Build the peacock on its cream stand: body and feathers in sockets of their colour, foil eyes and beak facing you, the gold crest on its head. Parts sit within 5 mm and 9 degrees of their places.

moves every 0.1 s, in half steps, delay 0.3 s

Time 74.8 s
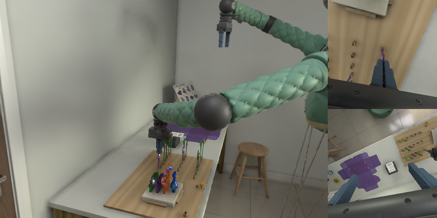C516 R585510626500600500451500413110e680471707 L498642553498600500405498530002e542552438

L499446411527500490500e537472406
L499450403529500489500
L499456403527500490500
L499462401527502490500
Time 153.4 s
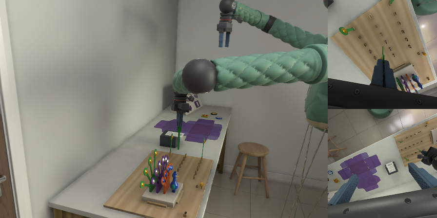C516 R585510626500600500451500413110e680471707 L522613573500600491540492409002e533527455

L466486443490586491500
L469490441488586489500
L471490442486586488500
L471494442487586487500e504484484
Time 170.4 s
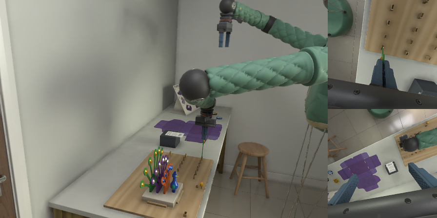C516 R585510626500600500451500413110e680471707 L560637591497600501405497530002e532539476

L499448496
L492432490498500501500e495462497
L480430481491500502500e494454501
L470438472483500504500
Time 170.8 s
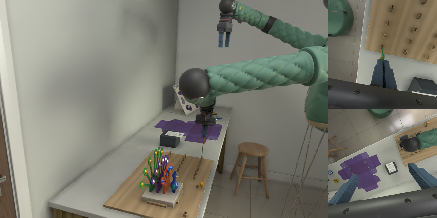C516 R585510626500600500451500413110e680471707 L560633591497600501405497530002e532538475

L457456465474500506500
L444470460469500509500
L435484456462498512500
L431498453460498511500e498478545
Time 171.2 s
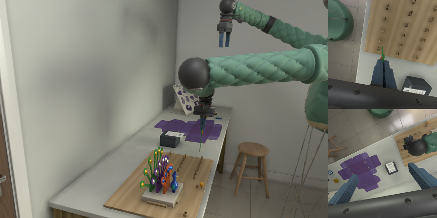C516 R585510626500600500451500413110e680471707 L555621587495600493405498531002e531528474

L430512450460500511500e499484549
L428520450462500512500
L428526448462500513500
L428528448462500513500
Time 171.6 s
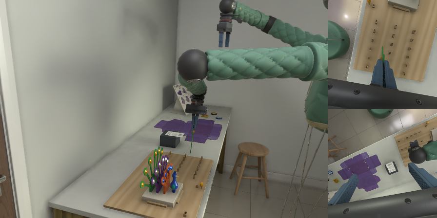C516 R585510626500600500451500413110e680471707 L541619578489594467405499530002e530522478

L427530445460500511500
L429528446462500512500e503514554
L432526442464500512500e504514550
L438520442469500511500
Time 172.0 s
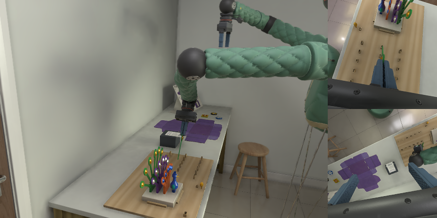C516 R585510626500600500451500413110e680471707 L526625568482580443405500530002e530521486

L446518442475500508500
L460516445486502505500
L472512454493502502500
L484510465
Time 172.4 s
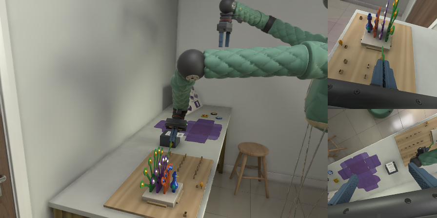C516 R585510626500600500451500413110e680471707 L512630556477562425404500530002e530522492

L494506482
L500502492
hold
hold
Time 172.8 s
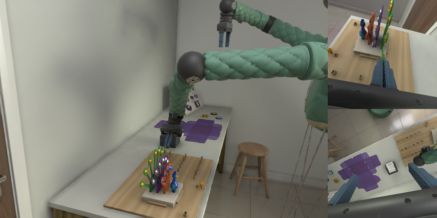C516 R585510626500600500451500413110e680471707 L506633548475558423405500530002e530524490

hold
L499500494
L498504489
L497508485e501510513
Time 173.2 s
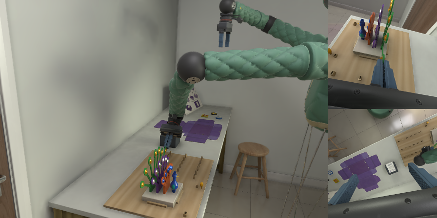C516 R585510626500600500451500413110e680471707 L506633548475558423405500530002e530524489

L497508485
L496508483
L496512481
L496512481
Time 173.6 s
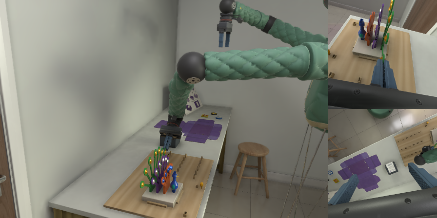C516 R585510626500600500451500413110e680471707 L505635546475558423405500530002e530524488

L497506485
L500500492
L501498496
hold
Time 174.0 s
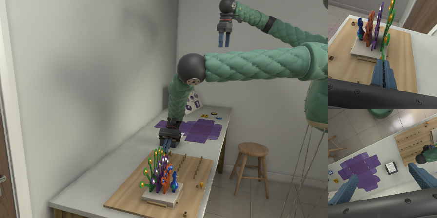C516 R585510626500600500451500413110e680471707 L504638542475558423405500530002e530525486

hold
L502498499500500500517
hold
hold
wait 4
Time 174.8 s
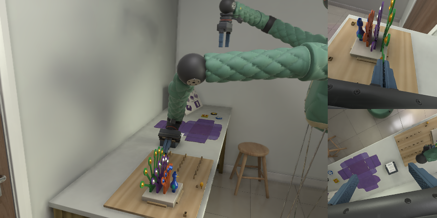C516 R585510626500600500451500413110e680471707 L504638542475559423405500530002e530526486

hold
L502494500
L507486514
L514476526501498502517
L532472530509492506500
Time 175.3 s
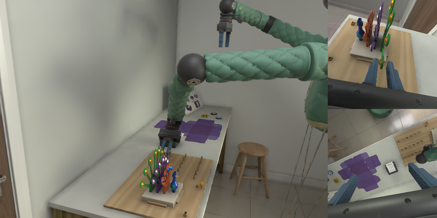C516 R585510626500600500451500413110e680471707 L504638542475559423405500530019e530526486

L548474524518486512500
L564484507529474523500e499502469
L574494491542462531500e500506438
L580504474549450534500e504520413
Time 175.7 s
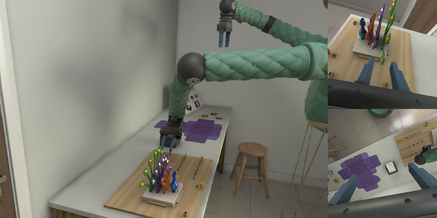C516 R585510626500600500451500413110e680471707 L507634546476560424404498528036e530524487

L579512461552442533500e510524391
L576522448552436531500
L565524444551436527500
L562532437550430522500
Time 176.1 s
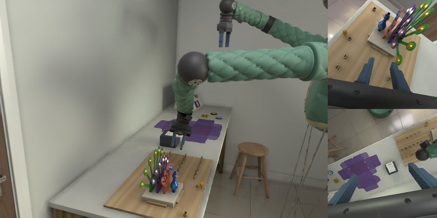C516 R585510626500600500451500413110e680471707 L521633546480574436403474500036e530524473

L557534435550428516500e545534363
L550540436547428511500e552532369
L546544437546426507500e559530372
L540550444541432502500e559532393
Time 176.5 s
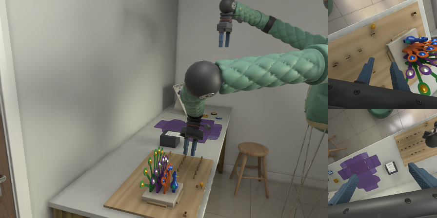C516 R585510626500600500451500413110e680471707 L535638535488591460423466446036e536530444

L534550455535438498500e554528410
L526552467525454498500e538526445
L518552476517470498500e523524473
L511538490509486498500e507520498
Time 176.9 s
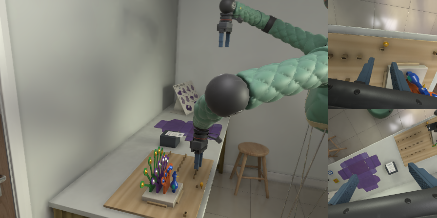C516 R585510626500600500451500413110e680471707 L545648522496599487464487408036e548536416

L505526495e498514508
L504510501
hold
hold
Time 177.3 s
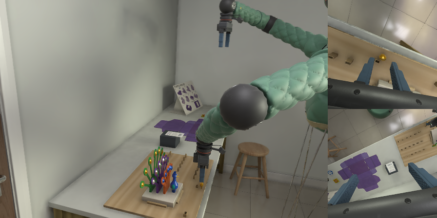C516 R585510626500600500451500413110e680471707 L548658516500600500487500401036e554540407

hold
hold
hold
L501496502
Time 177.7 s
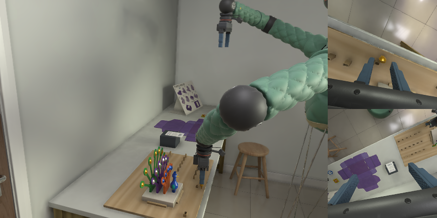C516 R585510626500600500451500413110e680471707 L549660516500600500487500401036e554541407

L503496503
L503496503
hold
hold
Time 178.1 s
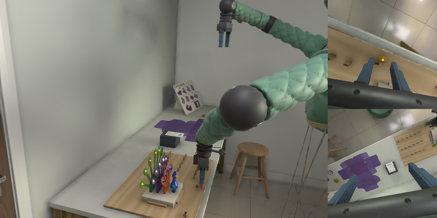C516 R585510626500600500451500413110e680471707 L549660517500600500487500401036e554541407

hold
L502506499
L503514497500498500500
L503520497
L502520499500498502500
L502516500
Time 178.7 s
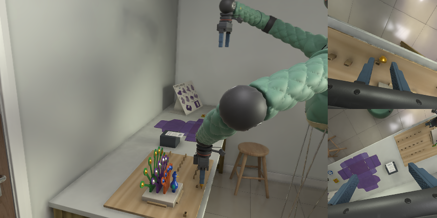C516 R585510626500600500451500413110e680471707 L549660517500600500487500401036e554541408

L504510501
hold
hold
L502496500500500500464
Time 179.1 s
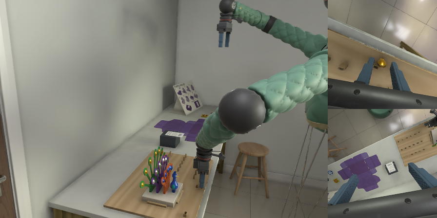C516 R585510626500600500451500413110e680471707 L549665516500600500488500401036e554543409

hold
hold
hold
L502494500
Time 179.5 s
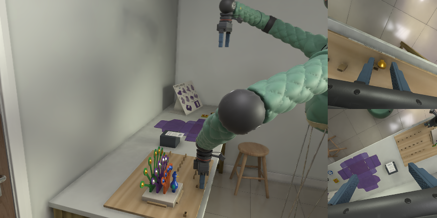C516 R585510626500600500451500413110e680471707 L549666516500600500488500401036e554544409

L502480500
L500458500
L491432496e501468488
L477412486498502500500
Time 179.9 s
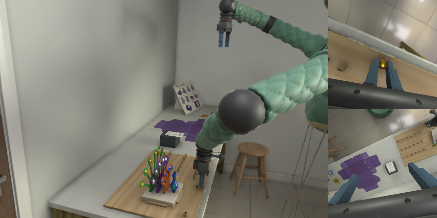C516 R585510626500600500451500413110e680471707 L549665516500600500488500401016e554543409

L460404478498508500500
L449408471498512500500
L432412465500516500500
L424428463500518500500
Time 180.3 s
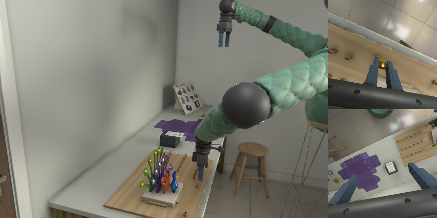C516 R585510626500600500451500413110e680471707 L546653515500600500488500401016e556537404

L417440462498518500500e505470489
L422454465498514500500
L431476469498510500500
L448498475
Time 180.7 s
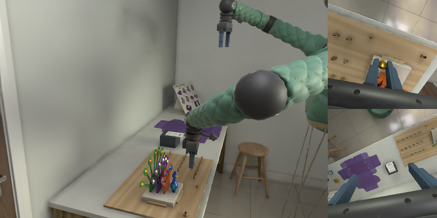C516 R585510626500600500451500413110e680471707 L532636508500600500477500403016e561529396

L469512484500502502500
L487514493
hold
hold
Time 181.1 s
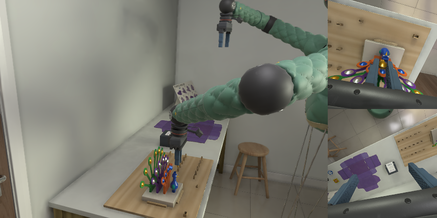C516 R585510626500600500451500413110e680472707 L518631501501600499470499405016e562526394

hold
hold
L504504501
L504512499500502500500
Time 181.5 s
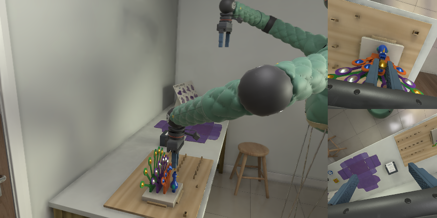C516 R585510626500600500451500413110e680471707 L516633500500600499470499405016e562526394

L502516499
L502514500
L504514501
L504512501
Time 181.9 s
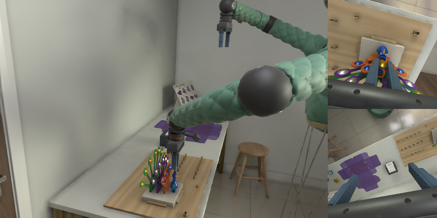C516 R585510626500600500451500413110e680471707 L516635500500600499469499405016e561527395

hold
L502502500
hold
hold
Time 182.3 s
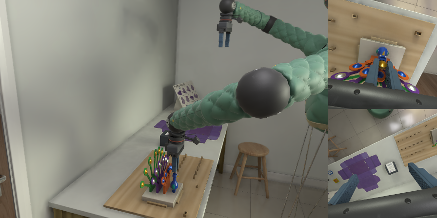C516 R585510626500600500451500413110e680471707 L516638500500600499469499405016e561528396

L502502499502500500520
hold
hold
hold
hold
